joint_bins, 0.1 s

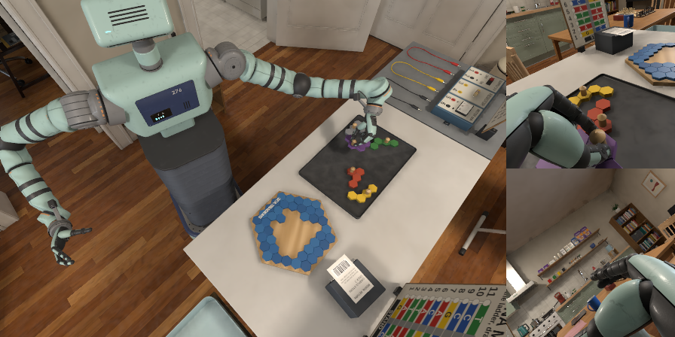R joints -37 67 1 109 32 56 80, 336 -421 147, 58 80 13, 77 -59 22, 81, tips 13 -10 103, 18 89 104, 3 90 105. L joints 22 54 35 56 122 -120 12, 426 561 92, -9 -58 -81, -99 14 0, 4, tips 13 -28 104, 13 -50 105, 5 -38 54. Torso joints 246. Base. Camera 795 -47 930, -47 22 -85, 48 87 -4

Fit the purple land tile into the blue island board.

128 128 128 128 128 128 128 255 128 128 128 128 128 128 128 128 128 128 131 129 138 132 125 142 0 128 128 128 128 128 128 128 128 128 128 128 128 128
